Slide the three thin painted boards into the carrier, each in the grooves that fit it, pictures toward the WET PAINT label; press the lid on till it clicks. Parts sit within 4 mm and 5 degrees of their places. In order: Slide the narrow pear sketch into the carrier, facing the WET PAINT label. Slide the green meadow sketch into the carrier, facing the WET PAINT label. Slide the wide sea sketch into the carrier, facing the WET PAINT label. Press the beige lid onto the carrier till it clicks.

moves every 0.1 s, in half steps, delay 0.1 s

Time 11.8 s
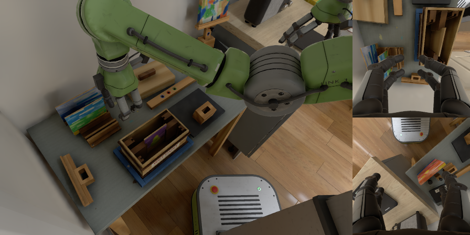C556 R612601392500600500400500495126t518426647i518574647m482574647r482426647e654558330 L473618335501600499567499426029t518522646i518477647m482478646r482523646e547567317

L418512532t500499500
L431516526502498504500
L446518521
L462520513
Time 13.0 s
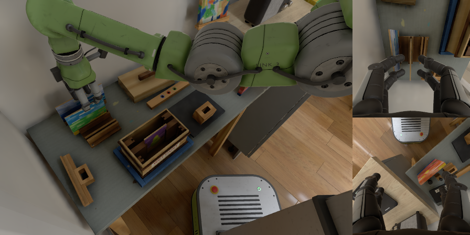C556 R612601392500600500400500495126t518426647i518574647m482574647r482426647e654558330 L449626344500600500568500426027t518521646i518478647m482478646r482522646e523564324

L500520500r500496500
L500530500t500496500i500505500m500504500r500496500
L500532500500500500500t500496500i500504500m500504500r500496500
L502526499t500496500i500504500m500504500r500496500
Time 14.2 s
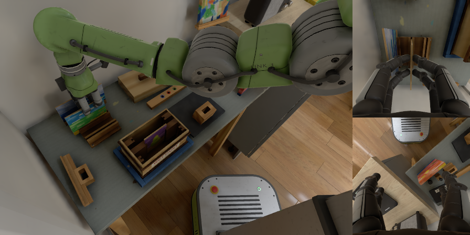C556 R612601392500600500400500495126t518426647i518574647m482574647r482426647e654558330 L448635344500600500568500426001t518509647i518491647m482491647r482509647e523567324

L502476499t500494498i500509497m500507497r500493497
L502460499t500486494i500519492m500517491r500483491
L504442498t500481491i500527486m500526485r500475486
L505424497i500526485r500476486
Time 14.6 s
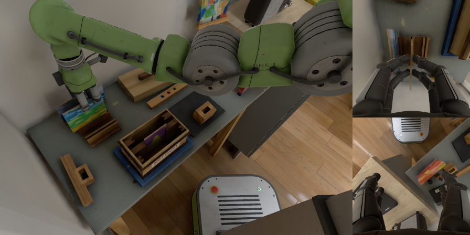C556 R612601392500600500400500495126t518426647i518574647m482574647r482426647e654558330 L448629344500600500568500426000t518508646i518493646m482493646r482507646e523565324

L511414495
L523416492
L537426489
L557444484
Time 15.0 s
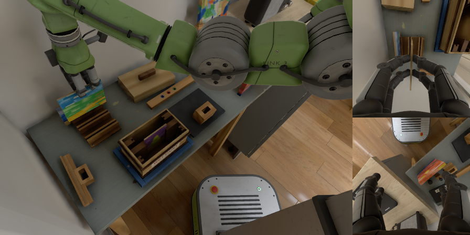C556 R612601392500600500400500495126t518426647i518574647m482574647r482426647e654558330 L452610343499600500568501426000t518507646i518493646m482493646r482507646e527560323

L575462480
L592478474
L602490472e590504475
Re500498500 L608498471e596500474
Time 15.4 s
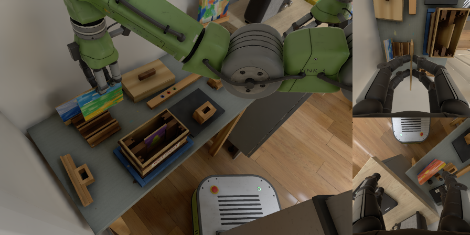C556 R612601392500600500400500495126t518426647i518574647m482574647r482426647e654558330 L468605339499600500568501426000t518507646i518493646m482493646r482507646e538561320

L605502470
L594508473
L578510478
L560514483
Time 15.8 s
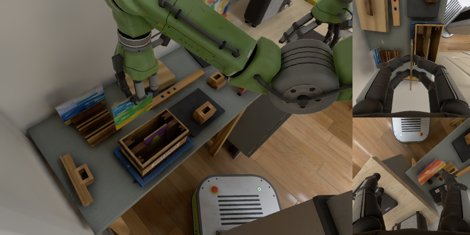C556 R612601392500600500400500495126t518426647i518574647m482574647r482426647e654558330 L488605334499600500568501426000t518507646i518493646m482493646r482507646e558562314

L543520488t500482490i500526484r500477487
L525522492
L511520495
L505518497
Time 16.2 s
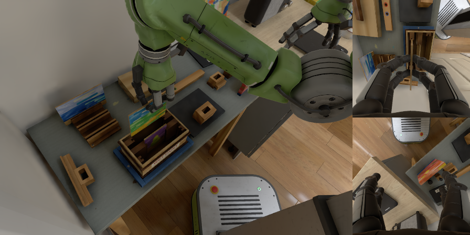C556 R612601392500600500400500495126t518426647i518574647m482574647r482426647e654558330 L496609332499600500568500426000t518507646i518493646m482493646r482507646e568564312

L502514499
L501508497m500523487r500478488
L501504497
hold
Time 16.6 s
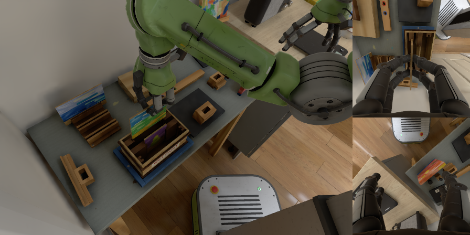C556 R612601392500600500400500495126t518426647i518574647m482574647r482426647e654558330 L496612332500600500568500426000t518507646i518493646m482493646r482507646e568565311

hold
L502500499
L499502498
L499506498
L502508499
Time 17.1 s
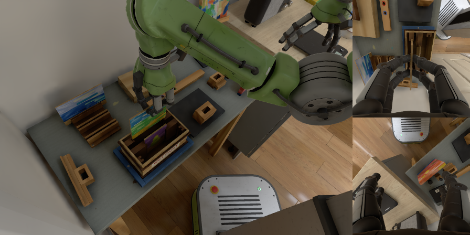C556 R612601392500600500400500495126t518426647i518574647m482574647r482426647e654558330 L496612332500600500568500426000t518507646i518493646m482493646r482507646e568566311

L502512499
L501514497
hold
L502502499
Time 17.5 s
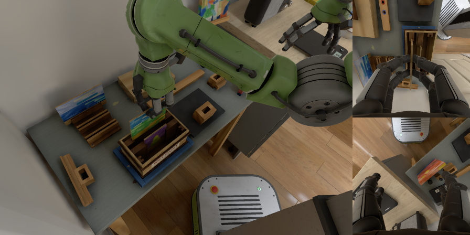C556 R612601392500600500400500495126t518426647i518574647m482574647r482426647e654558330 L495615332500600500568500426000t518507646i518493646m482493646r482507646e568567311

hold
hold
L501514497
L501532497
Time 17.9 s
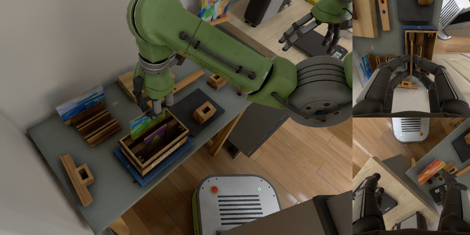C556 R612601392500600500400500495126t518426647i518574647m482574647r482426647e654558330 L495617332500600500568500426000t518507646i518493646m482493646r482507646e569568311

L503548496501500502500
L502554499
L502552499i500527484
L502544499
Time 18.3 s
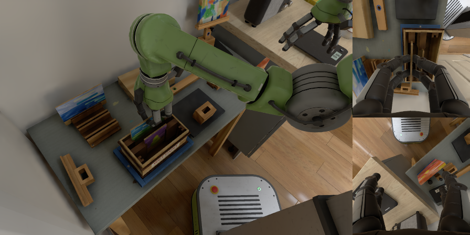C556 R612601392500600500400500495126t518426647i518574647m482574647r482426647e654558330 L495626332499600500568501426000t518507646i518493646m482493646r482507646e570571311

L504532498
L503520496
L503510496
hold
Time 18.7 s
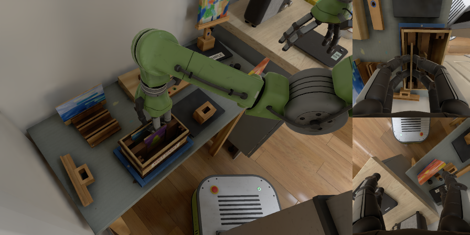C556 R612601392500600500400500495126t518426647i518574647m482574647r482426647e654558330 L496633332499600500568501426000t518507646i518493646m482493646r482507646e570573311

L502500499
hold
L502498499t500486493i500521488m500517492r500484492
L502496499t500495498i500508497m500506498r500494498
L502494499t500501500i500499500m500499500r500501500
L501490497t500501500i500499500r500501500
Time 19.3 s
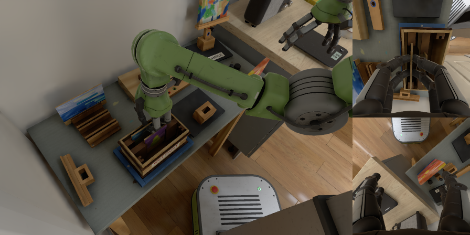C556 R612601392500600500400500495126t518426647i518574647m482574647r482426647e654558330 L496633332499600500568501426000t518508647i518492647m482492647r482508646e570574311

L501484497t500501499i500499499m500499499r500501499
L498474501t500502499i500498499m500498499r500502499
L493466503t500506500i500494500m500494500r500505500
L478462510499500498500t500511500i500488500m500489500r500511500
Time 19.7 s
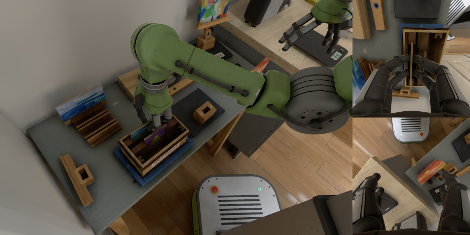C556 R612601392500600500400500495126t518426647i518574647m482574647r482426647e654558330 L495629332499600500568501426004t518510646i518490646m482490646r482510646e570573311

L462464518r500510501
L445470528
L430478535
L418490541
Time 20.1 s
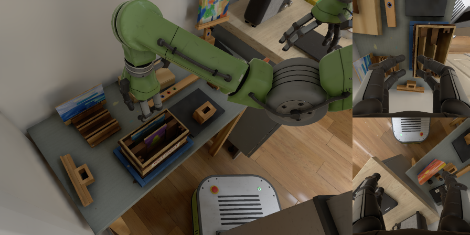C556 R612601392500600500400500495126t518426647i518574647m482574647r482426647e654558330 L484622338500600500568500426026t518521646i518479646m482480646r482521647e556570315

L409500545t500500501m500499501
L401504549
L402504551
L411506546
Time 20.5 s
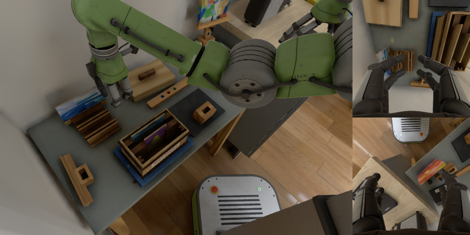C556 R612601392500600500400500495126t518426647i518574647m482574647r482426647e654558330 L463623349501600499568499426026t518521647i518479646m482479647r482521647e535568323

L421508539
L436508533
L450508526
L467508515
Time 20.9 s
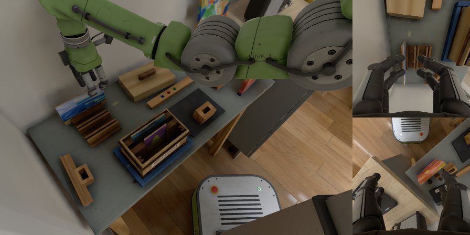C556 R612601392500600500400500495126t518426647i518574647m482574647r482426647e655558330 L450624356501600499568499426026t518521647i518479646m482479647r482521647e523564328

L484508508
L495506503
hold
hold
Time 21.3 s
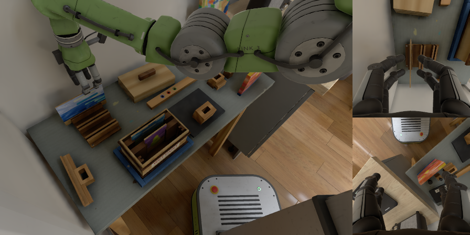C556 R612601392500600500400500495126t518426647i518574647m482574647r482426647e655558330 L446626358500600500568500426026t518521647i518479646m482479647r482521647e518562330

hold
L499508498t500494500i500504501m500506500r500495500
L496520500
L496530500t500494500i500505500m500506500r500495500
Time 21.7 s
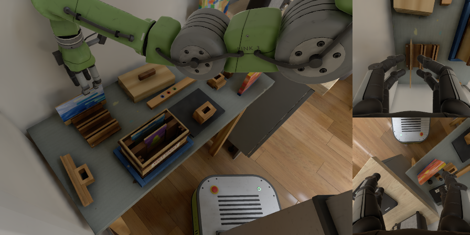C556 R612601392500600500400500495126t518426647i518574647m482574647r482426647e655558330 L445628358500600500568500426021t518518647i518480647m482481647r482519647e518562330

L498534501t500494500i500506500m500506500r500495500
L502528499t500494500i500506500m500506500r500495500
L502516499t500494500i500506500m500506500r500495500
L504506498t500494500i500506500m500506500r500495500
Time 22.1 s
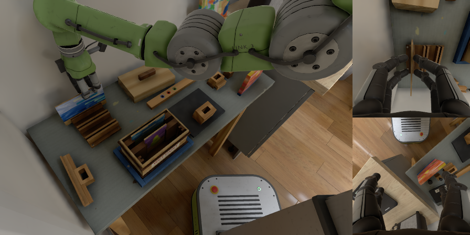C556 R612601392500600500400500495126t518426647i518574647m482574647r482426647e655558330 L444635358500600500568500426006t518509647i518487647m482489647r482512647e516563331

Lt500495500i500506500m500506500r500495500
Lt500499499i500506500m500502499r500494500
Lt500497499i500502499m500504499r500497500
Lt500490495i500511494m500513494r500490495
L501492497t500483492i500520489m500522489r500481490
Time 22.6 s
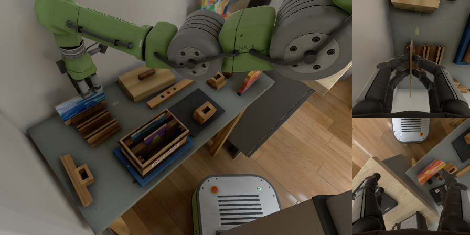C556 R612601392500600500400500495126t518426647i518574647m482574647r482426647e655558330 L445635358500600500568500426001t518508647i518491648m482491648r482508647e517564331

L501482497t500479489i500527485m500529484r500475485
L502462499m500528484r500476486
L504446498
L504426498
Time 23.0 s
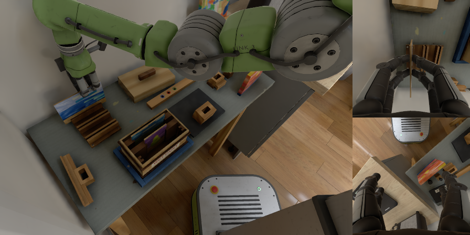C556 R612601392500600500400500495126t518426647i518574647m482574647r482426647e655558330 L445630358500600500567500426000t518506647i518492647m482493647r482507646e517563331

L506416495t500481490
L517414490
L530424484
L547438473
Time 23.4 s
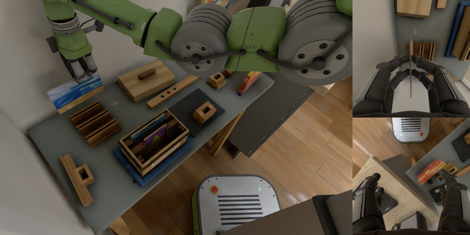C556 R612601392500600500400500495126t518426647i518574647m482574647r482426647e655558330 L446615357499600500568501426000t518506647i518492647m482493647r482507646e519560330

L563454466
L579474456
L590488451
L599496447
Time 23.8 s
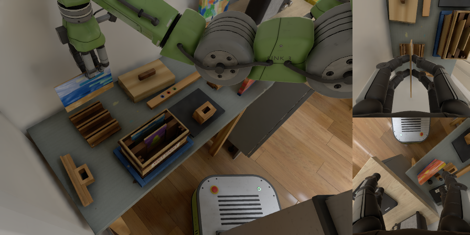C556 R612601392500600500400500495126t518426647i518574647m482574647r482426647e655558330 L458605351499600500568501426000t518506647i518492647m482493647r482507646e530561325

L600498444
L600500444
L600502446
L600502444
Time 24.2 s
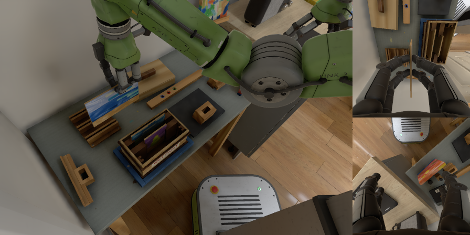C556 R612601392500600500400500495126t518426647i518574647m482574647r482426647e654558330 L481604338499600501568501426000t518506647i518492647m482493647r482507646e555564315

L598502445
L590504451
L578508459
L560514467
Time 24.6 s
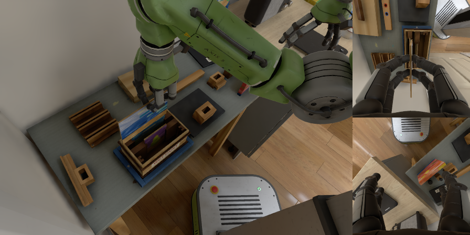C556 R612601392500600500400500495126t518426647i518574647m482574647r482426647e654558330 L498605329499600501568501426000t518506647i518492647m482493647r482507646e571564311

L543518475
L526522485
L514522491
L505518496
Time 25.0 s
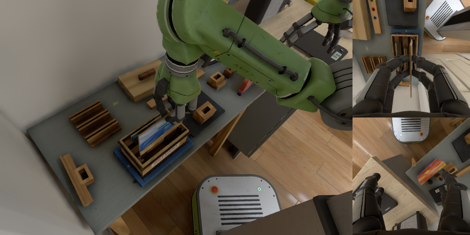C556 R612601392500600500400500495126t518426647i518574647m482574647r482426647e654558330 L508608324499600500568500426000t518506647i518492647m482493647r482507646e581565309

L501514497
L502510499
L502506499
hold
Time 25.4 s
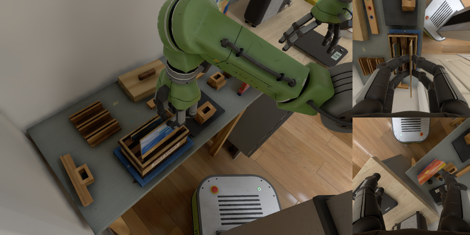C556 R612601392500600500400500495126t518426647i518574647m482574647r482426647e654558330 L509612324500600500568500426000t518506647i518492647m482493647r482507646e582567309

hold
hold
L500502500500502500500
L498504501500506500500
L498506501
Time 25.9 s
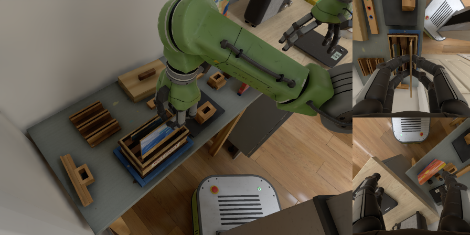C556 R612601392500600500400500495126t518426647i518574647m482574647r482426647e654558330 L509612324500600500567500426000t518506647i518492647m482493647r482507646e582567309

L499508498
L501512497
L502514499
L502510499
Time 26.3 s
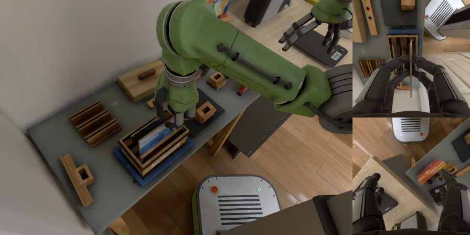C556 R612601392500600500400500495126t518426647i518574647m482574647r482426647e654558330 L508614324500600500566500425000t518506647i518492647m482493647r482507646e582568309

hold
hold
hold
L503516496501500502500
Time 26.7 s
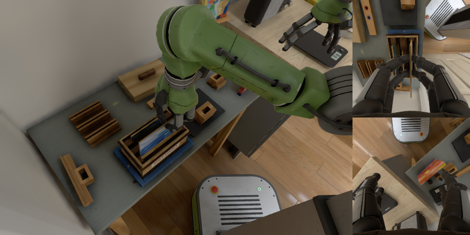C556 R612601392500600500400500495126t518426647i518574647m482574647r482426647e654558330 L508616324500600500566500425000t518506647i518492647m482493647r482507646e582569309

L505534496502500504500
L505546496502500504500
L503552496502500504500
L501552497
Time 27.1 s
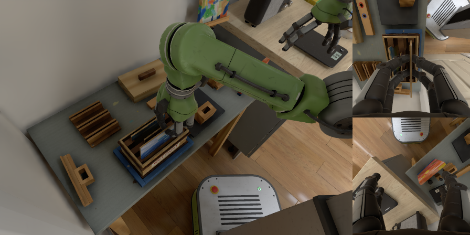C556 R612601392500600500400500495126t518426647i518574647m482574647r482426647e654558330 L509625323498600501566502424000t518506647i518492647m482493647r482507646e585572309

L502544499
L502532499
L501522497
L501512497
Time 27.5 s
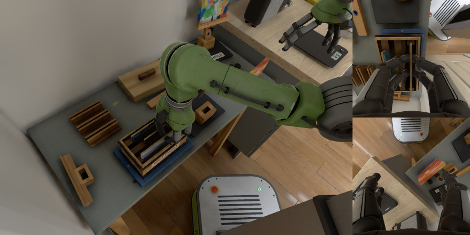C556 R612601392500600500400500495126t518426647i518574647m482574647r482426647e654558330 L509632324498600501566502425000t519506647i518492647m482493647r482507646e586574308

hold
hold
L502498499t500486493i500520490m500521489r500481490
L502494499t500495498i500507497m500507497r500493497
L502490499t500501500i500499500m500499500r500501500
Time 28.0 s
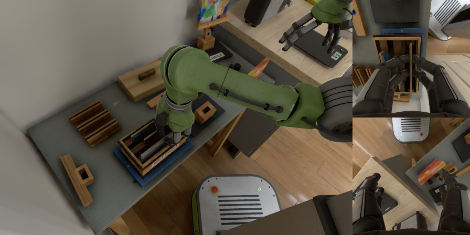C556 R612601392500600500400500495126t518426647i518574647m482574647r482426647e654558330 L509633323497600501566503425000t519506647i518491647m482493647r482507646e586575308

L502484499t500501500i500499500m500499500r500501500
L501476502499500498500t500502500i500499500m500499500r500501500
L497466508t500502499i500499499m500498499r500502499
L495462522499500498500t500506499i500495499m500495499r500505499
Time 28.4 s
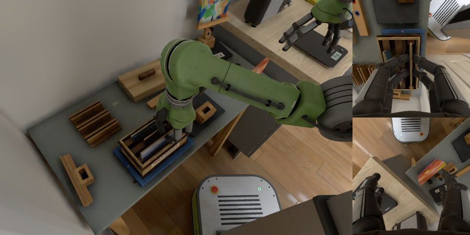C556 R612601392500600500400500495126t518426647i518574647m482574647r482426647e654558330 L509628324498600501566502425004t519509647i518489647m482490647r482510647e585573308

L491462537499502498500t500511500i500490500m500490500r500512500
L484470556498502496500t500515500i500485500m500486500r500516500
L481478571t500516500i500483500m500484500r500518500
L477490586t500511500i500488500m500488500r500511500
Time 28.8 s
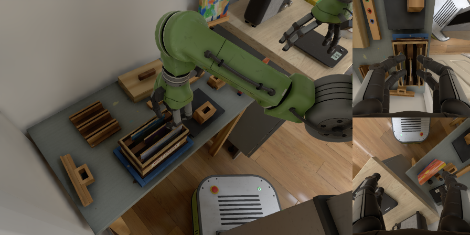C556 R612601392500600500400500495126t518426647i518574647m482574647r482426647e654558330 L506622333500600499565500424028t518522647i518478647m482479647r482522646e579573308

L475498596502502499500i500494500
L475504602502504499500
L474504603
L474504603503502501500
